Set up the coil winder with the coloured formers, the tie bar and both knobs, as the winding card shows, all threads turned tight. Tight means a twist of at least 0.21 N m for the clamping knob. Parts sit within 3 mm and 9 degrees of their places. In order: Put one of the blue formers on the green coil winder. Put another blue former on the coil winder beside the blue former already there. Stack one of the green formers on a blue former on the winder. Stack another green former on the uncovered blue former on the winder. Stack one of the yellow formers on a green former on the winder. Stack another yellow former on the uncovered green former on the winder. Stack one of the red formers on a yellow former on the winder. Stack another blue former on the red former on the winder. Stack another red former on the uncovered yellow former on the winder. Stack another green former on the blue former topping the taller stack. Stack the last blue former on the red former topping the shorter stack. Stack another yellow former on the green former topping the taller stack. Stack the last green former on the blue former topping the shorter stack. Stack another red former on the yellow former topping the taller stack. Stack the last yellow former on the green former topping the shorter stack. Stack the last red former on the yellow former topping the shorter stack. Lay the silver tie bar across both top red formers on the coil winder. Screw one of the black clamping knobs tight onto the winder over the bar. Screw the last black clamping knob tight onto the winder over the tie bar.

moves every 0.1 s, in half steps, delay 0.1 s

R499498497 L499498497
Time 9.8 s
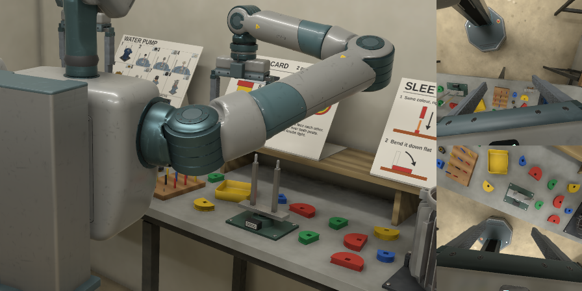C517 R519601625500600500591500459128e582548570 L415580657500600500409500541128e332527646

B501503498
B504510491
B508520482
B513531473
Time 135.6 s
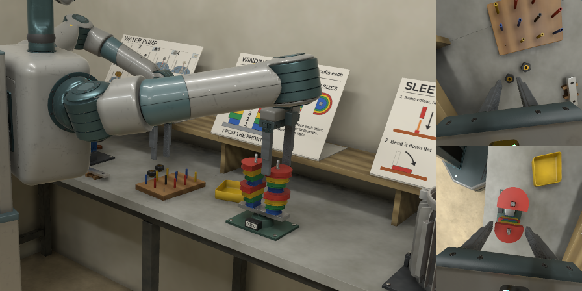C517 R546632638500600500561500579091e541555554 L458664748500600500426500433043e383562766

R410464555495444492460
R389488570495430490460
R377508577496422488480
R371516580497418489500e492486615
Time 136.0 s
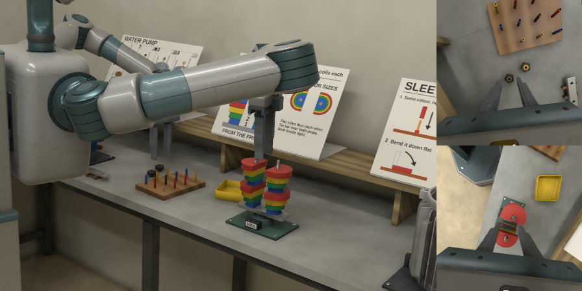C517 R535626645504600499541500591051e540549562 L458664748500600500426500433043e383562766

R370524582497418489500
R368528581500418488500
R371532580502418489500
R371532580504416490500
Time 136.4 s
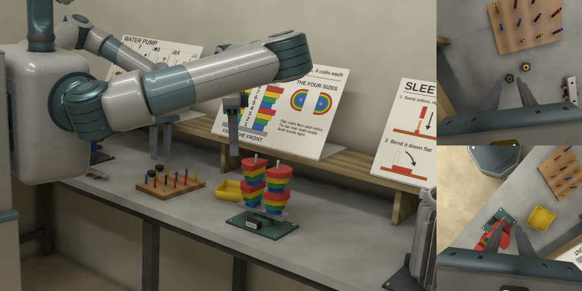C517 R516629658511599500498500600036e538547580 L458664748500600500426500433043e383562766

R371534580504416490500e471510623
R369534579506418490500e464512623
R369534579506418490500e460516621
R371534580508418491500e457520615
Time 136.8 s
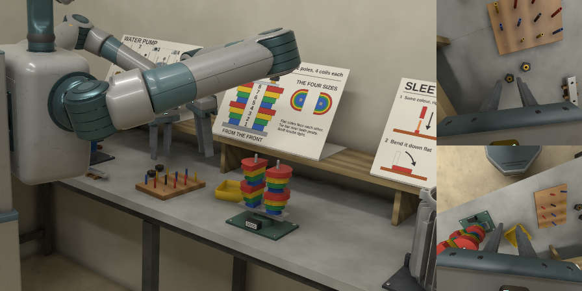C517 R496635671515599507455500589036e534548599 L458665748500600500426500433043e383562766

R371534580510418492500e456526609
R371534580511418493500e452528604
R371534580513418494500
R372534578512418496500
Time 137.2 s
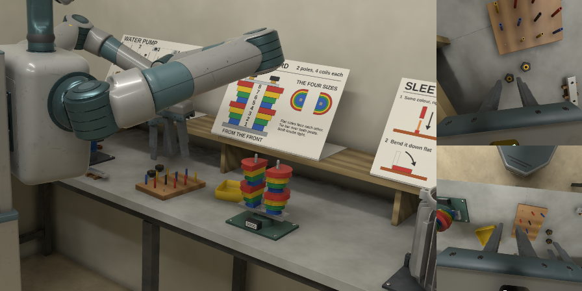C517 R476640684515597518421501562036e527551617 L458665748500600500426500433043e383562766

R372534578512418496500
R372534578513418498500e451542580
R371534580513418498500e451546575
R371534580513418501500e450544570
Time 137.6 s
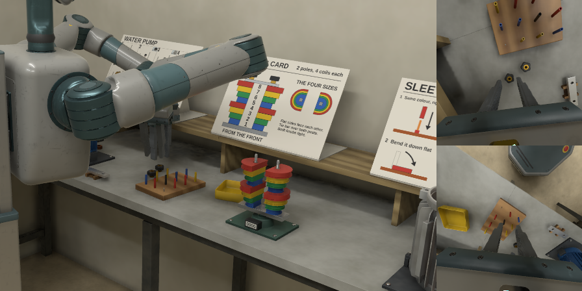C517 R456646696507596528403501522036e519557632 L458665748500600500426500433043e383562766

R371534580515418502500e450550566
R372534578514418504500e447552563
R373534579514416504500e446558561
R373532579513418506500e443558559
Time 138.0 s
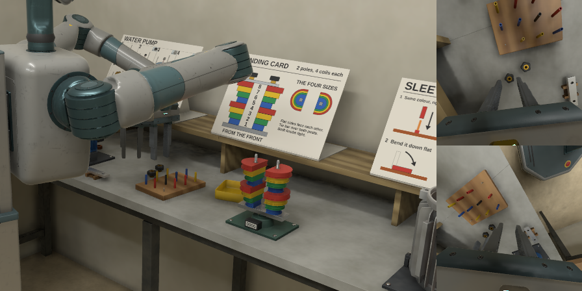C517 R436651709493594534402500479036e510563643 L458665748500600500426500433043e383562766

R380530576512422507500e443560554
R390528568512430507500e443562550
R408528558509440508500e448560543
R424530547507452507500
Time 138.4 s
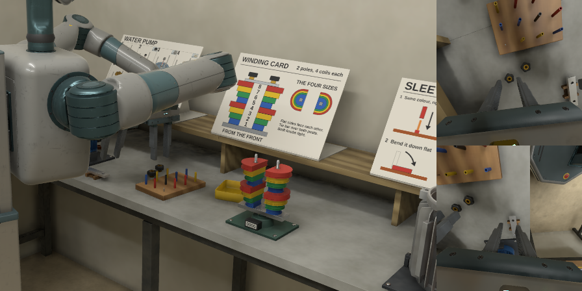C517 R417657721475591533420500440036e501572652 L458665748500600500426500433043e383562766

R447528533506464506500
R463526522505476503500
hold
R491508504
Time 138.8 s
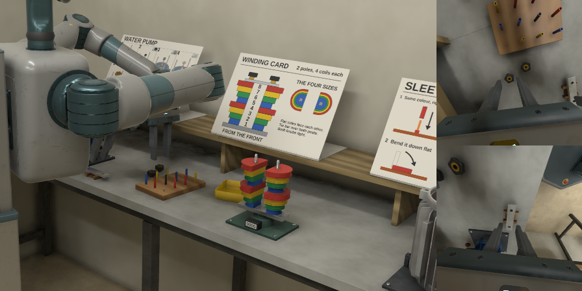C517 R407662727466589528436500423036e494579656 L458665748500600500426500433043e383561766

hold
hold
R499498497
hold
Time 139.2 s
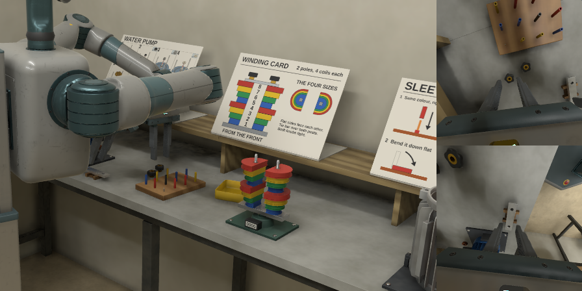C517 R406663728465589529437500422036e493581657 L458665748500600500426500433043e383561766

hold
hold
hold
R500498496
hold
R502498497
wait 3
R499522497
R497546498500498500500
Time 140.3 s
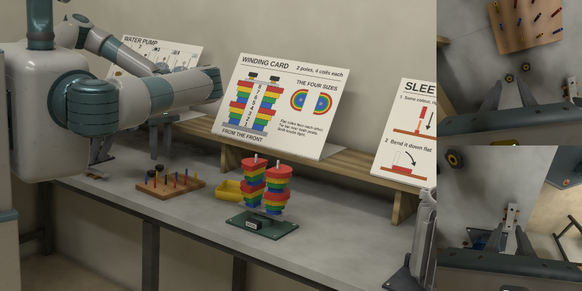C517 R406663728465589529437500422036e494581657 L458665748500600500426500433043e383561766

R497560498
R498556499
R499538497
R499520497500500500464
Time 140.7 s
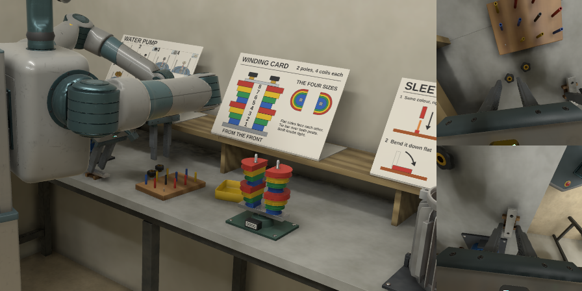C517 R406671728465589528438500421036e493586657 L458665748500600500426500433043e383561766

hold
R499500497
hold
hold
L499498497
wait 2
R504476493 L500480500
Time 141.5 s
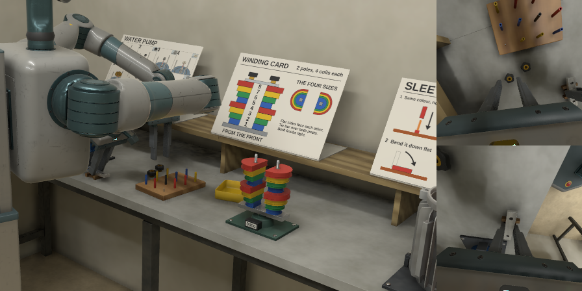C517 R406673728464589528438500421023e492588657 L458665748500600500426500433043e383561766

R515454488 L498462503
R541432471 L497436508
R570424452 L496420510
R601428431 L499404513500502500500
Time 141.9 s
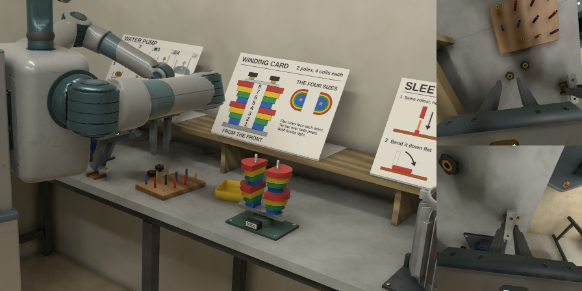C517 R409667726465589528438500422023e495584656 L458659749500600500426500433043e382559766

R620432419e611448409 L498392515e476454492
R633438411e615450395 L497382520e473446490
R636438410e609450384 L496376518
R637438408 L496378518
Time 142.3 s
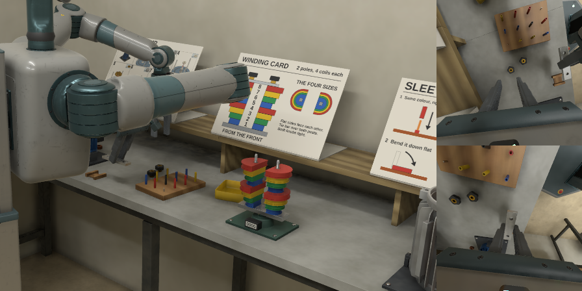C517 R428657715465589529438500422023e511576643 L458643752500600500425500433043e377553765

R637438408 L497386517
R638438406 L498398515500502500500
R638440406e583470354 L497410512
R639440408e574474350 L496424510
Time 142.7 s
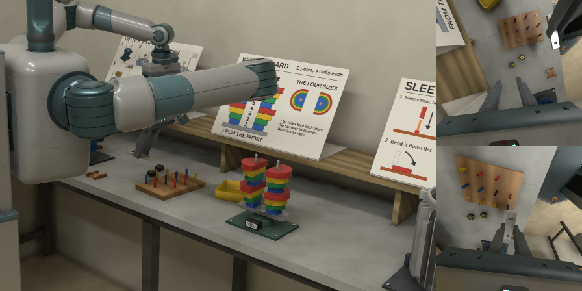C517 R449647701465589528438500422023e527569623 L457626755500600500425500434043e374546764

R639440408e563476349 L496434510
R639442408e554484348 L496450507
R638442406e545484344 L498462503
R639440408 L499474502
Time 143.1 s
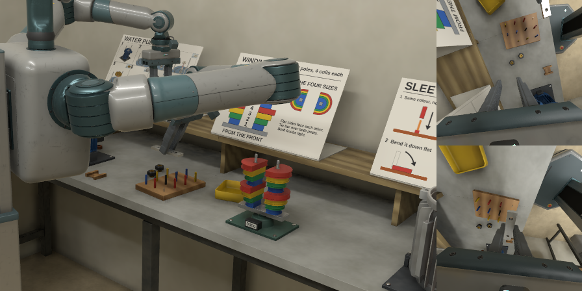C517 R470638687465589528438500422023e538565600 L457616756500600500425500434043e372542762

R639440408
R637438408
R638438409
R637440408e503494377 L499498497
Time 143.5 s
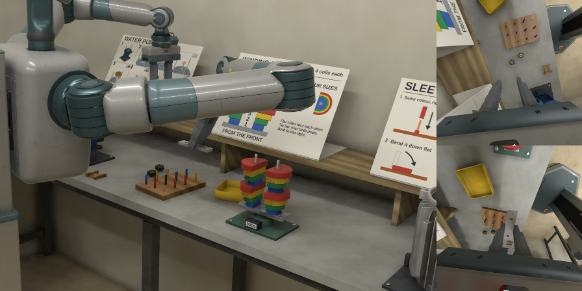C517 R492629674464589528438500422023e543563576 L457614757500600500425500434043e371541762

R639442408e498494386
R641450406e494500395
R641462406e492504410
R635474412e492512422
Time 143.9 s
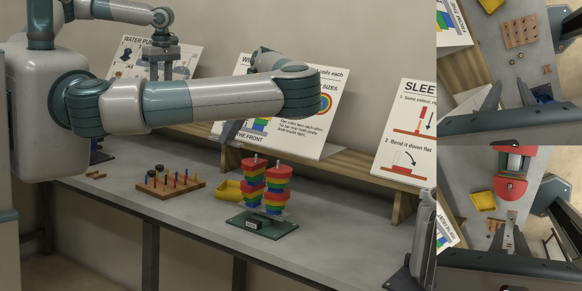C517 R514621660464589528438500422023e543563557 L457614757500600500425500434043e372541762

R624488417e492514436
R605502429e493514454
R585516442
R560524460
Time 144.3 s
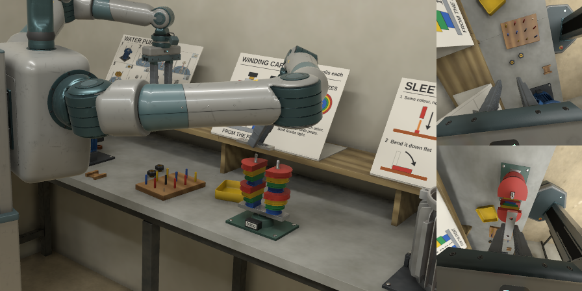C517 R533619647464589528438500421023e541564545 L457614757500600500425500434043e372541762

R536526475
R518518485
hold
R502502497
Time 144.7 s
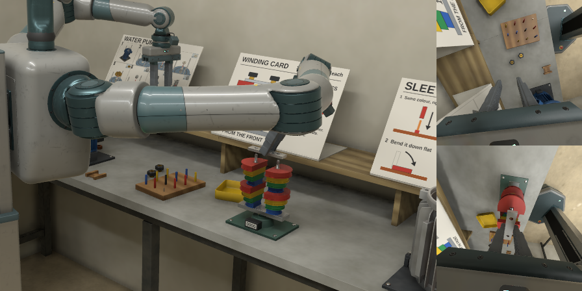C517 R539623643464589528438500421023e541567542 L457614757500600500425500434043e372541762

hold
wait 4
R497498501
R496498502
hold
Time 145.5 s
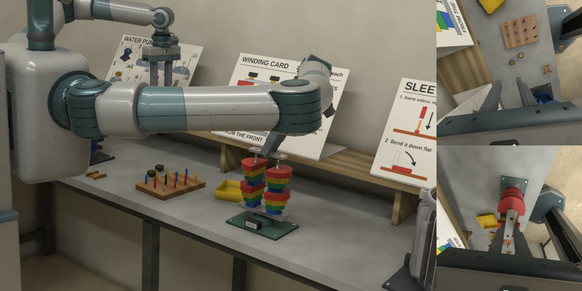C517 R539623643465589528438500422023e541567542 L457614757500600500425500434043e372541762

hold
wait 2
R496504500
R496510500
R497518501
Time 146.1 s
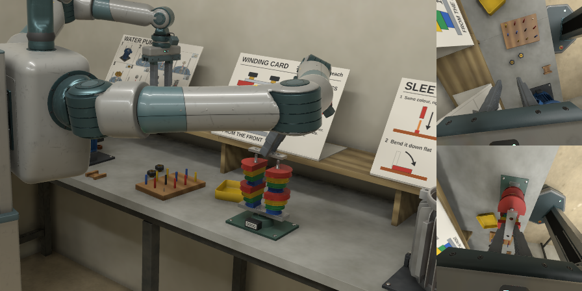C517 R539623644465589528438500421023e541567542 L457614757500600500425500434043e372541762

R498524499
R498528499
R497530498
R498526499
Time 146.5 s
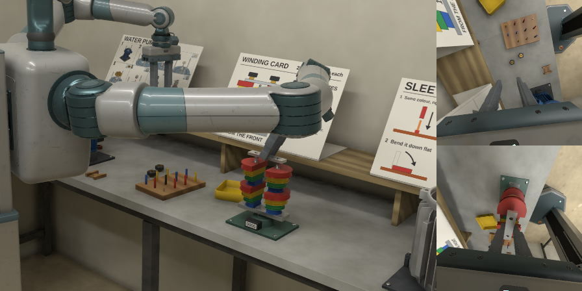C517 R539627644465589528438500421023e541569542 L457614757500600500425500434043e372541762

R498520499
hold
hold
hold
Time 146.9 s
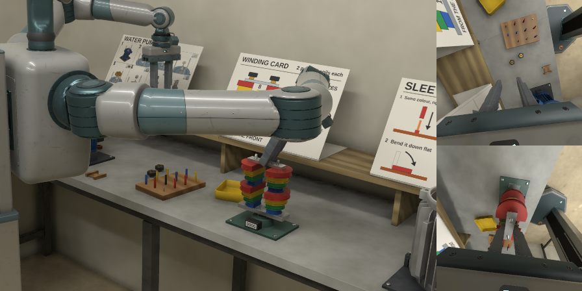C517 R539631644465589528438500421023e541570542 L457614757500600500425500434043e372541762

hold
R498500499500500500512
hold
hold
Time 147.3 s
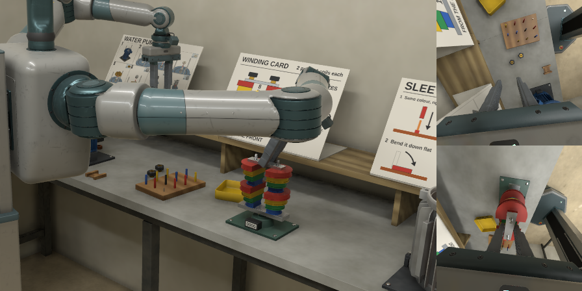C517 R539631644465589528438500421035e541571542 L457614757500600500425500434043e372541762

hold
R497494501 L498502499
R496474500500498500500 L499516494
R488450500501494498500 L498534492
R463430503497476493500e503462530 L498556487
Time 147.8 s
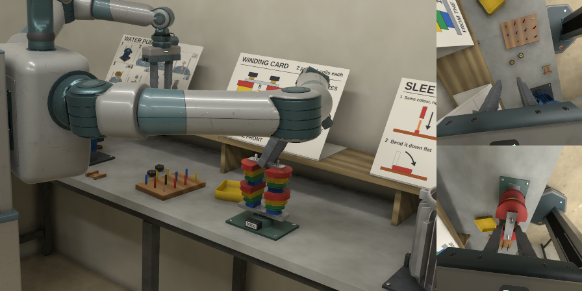C517 R539631644464589528438500421035e541570542 L457614757500600500425500434043e372541762

R432426507495456490508e505452553 L500574486
R397436514492432483500e507446580 L502590482
R375454517490416478500e507452599 L498606480
R362470518492406474500e504454611 L499614478
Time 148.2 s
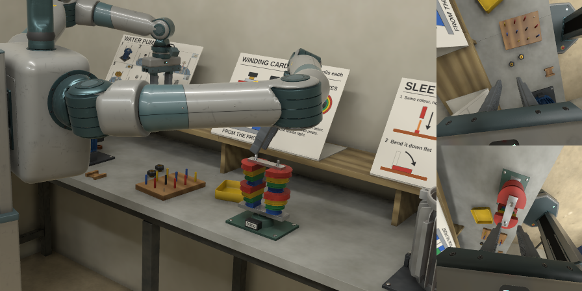C517 R531620645464591520453501411043e542564547 L457625754500600500425500434043e373545763

R357478518494402472500e500456618 L500620477
R354482516498400473500e495456619 L501616475
R354484516501400472500e489454620 L501610475
R354486516507400474500 L501596479
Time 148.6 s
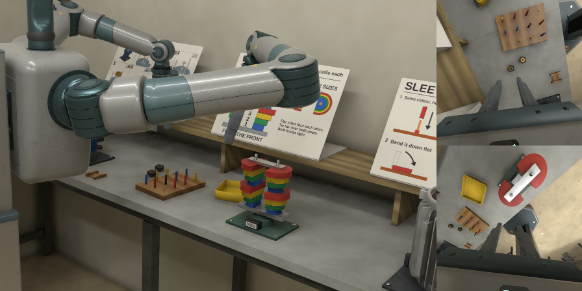C517 R510616648473596500503501400043e542557564 L458643751500600500425500434043e377552765

R354486516509400475500 L502584482e531534503
R362488514512406477500 L500572486e527530502
R374488514513414482500 L498560487
R392492511514426485500 L499546490
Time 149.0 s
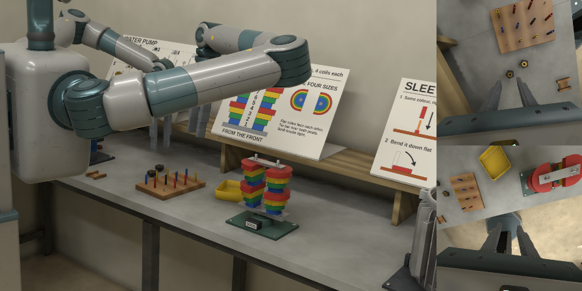C517 R488614651490599494553500415043e539549583 L458657749500600500425500434043e381558766

R410496508511438490500 L500534493
R433500506510454492500 L500520496
R451502503507468497500
R471502501506480499500
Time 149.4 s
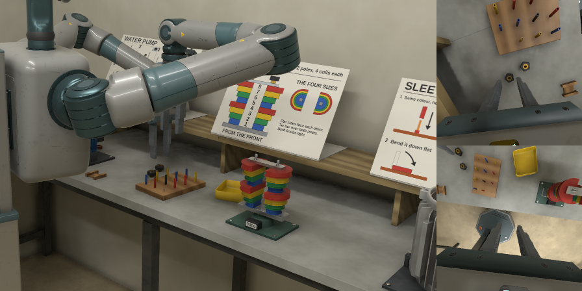C517 R473614653499600498580499440043e535546596 L458664748500600500425500434043e383561766

R485500498
hold
hold
hold
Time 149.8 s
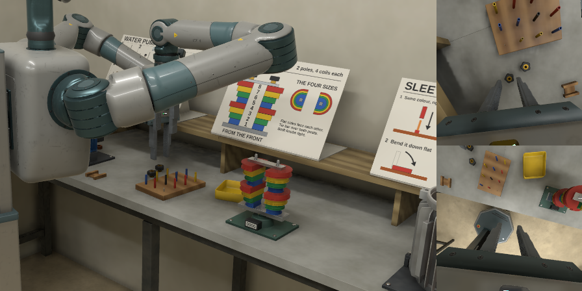C517 R469614653500600500585500447043e534546599 L458664748500600500425500434043e383561766

L499498497
hold
hold
hold
hold
R502500497 L500498496
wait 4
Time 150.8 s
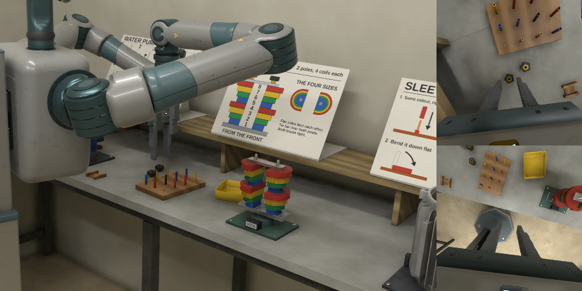C517 R469614653500600500585500447043e534546598 L458665748500600500425500434043e383561766

L500522496
L500544496
L500558496
R499498497 L499554497
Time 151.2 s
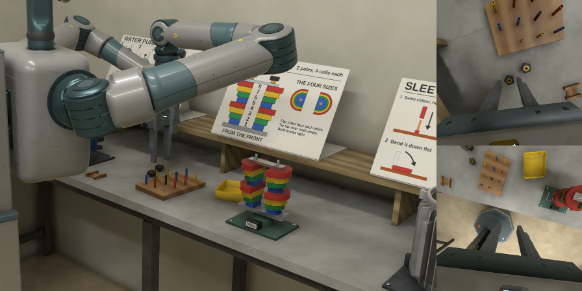C517 R469614653500600500585500447043e534546598 L458668747500600500425500434043e384563766

L499536497e511534502
L498520496502500501460
L499506497502500501460
L497500498500500500460
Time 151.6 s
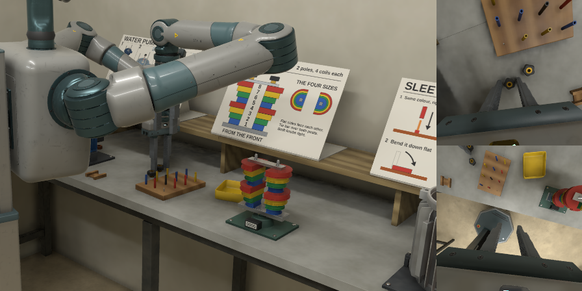C517 R469614653500600500585500447043e534546598 L458674747500600500425500434030e385568767

hold
hold
L499500497
hold
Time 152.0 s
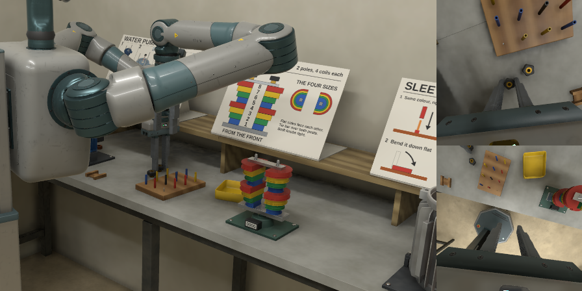C517 R469614653500600500585500447043e534546598 L458674747500600500425500434030e385568767

hold
R506498487 L500476496
R515500476 L506452490
R526498462e514504450 L522424471
R532498452 L538408446502502501500e537450485
R535498447 L559404419502504501500e570446475
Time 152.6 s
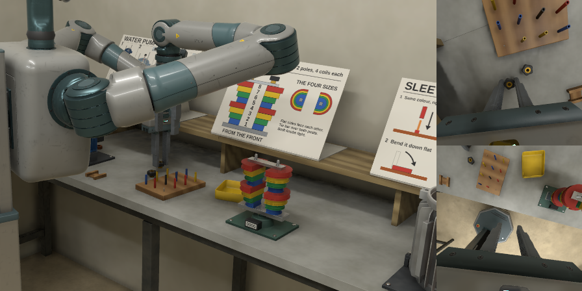C517 R471614651500600500585500447043e535546595 L459669746500600499425500434030e384566767

R537498448 L573408397502506501500e591446467
R534500453 L586418384500506500500e609450457
R527500460 L590428377500506500500e615456451
R519500469 L593434372498506499500e620462443
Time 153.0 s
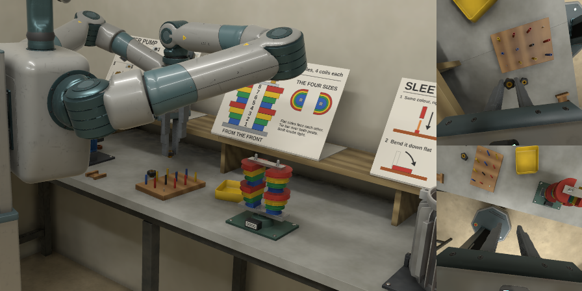C517 R477614643500600500585500447043e538547584 L469655733500600501423500436030e396557762

R515498476 L594438370498506499500e622468436
L594440370500506500500e622468428
L594440370500506500500e619470421
L594442367500506500500e616472414
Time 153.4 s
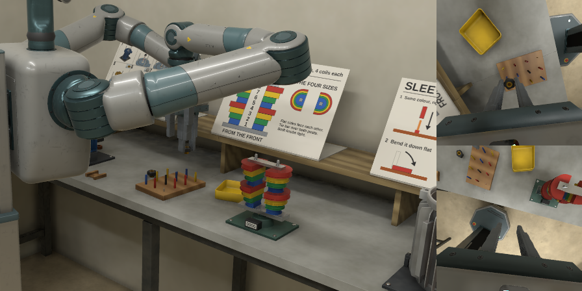C517 R480614639500600500585500447043e539548579 L484646714500600500421500438030e414551753

L594440370498506499500e610474410
L594440370499506497500
L594440370499506497500
L593440369499506497500
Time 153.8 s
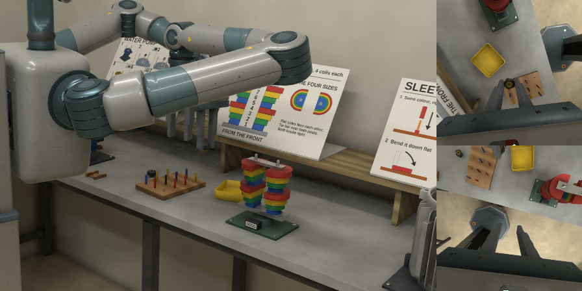C517 R480614639500600500585500447043e539548579 L499637694499600500419499441030e432546740

L593440369500506500500
L594440370500508500500e590490377
L593442372e584492371
L586446379499506497500e577494371
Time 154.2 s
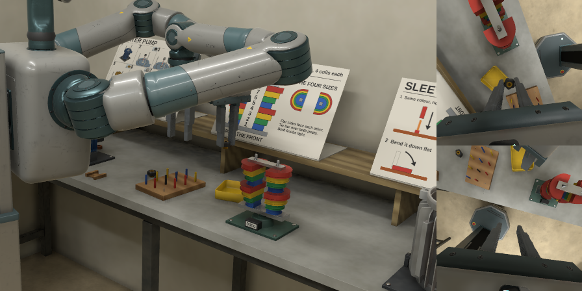C517 R480614639500600500585500447043e539548579 L514628674499600500418499443030e447544722

L579452387499506497500
L567466403
L556484422499504497500
L539502444
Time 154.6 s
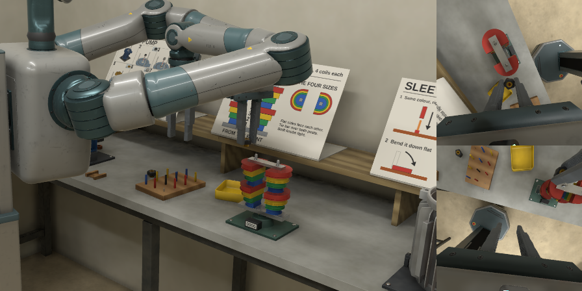C517 R480614638500600500585500447043e539548579 L527620656499600500416499446030e458543703

L525514464
hold
L504508493
L499502497
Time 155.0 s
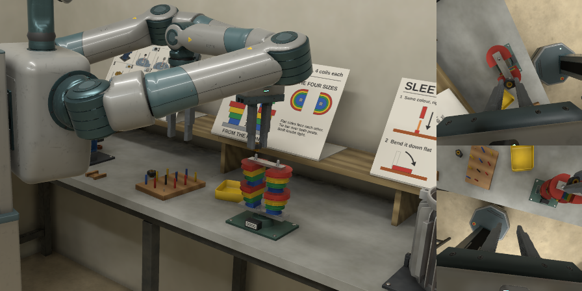C517 R480614639500600500585500447043e539548579 L533622648500600500415500447030e462546695

hold
hold
hold
hold
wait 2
